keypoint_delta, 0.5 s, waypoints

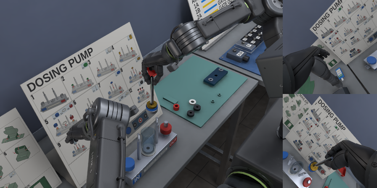R 20 616 762, -3 100 2, -87 -4 49, 4, tips 12 30 104, 20 46 105, 5 47 106, -9 36 47, -18 35 43. L -140 633 524, 0 100 0, 76 0 -65, 81, tips 13 10 103, 18 -89 104, 3 -90 105, -11 -90 102, -24 -88 86. Base. Camera 934, -1 66 75, 100 2 0

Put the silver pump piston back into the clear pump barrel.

R487529449495500501502500495t500511496i499496498m500493496r500500500l500500500 L500500500 B500500500
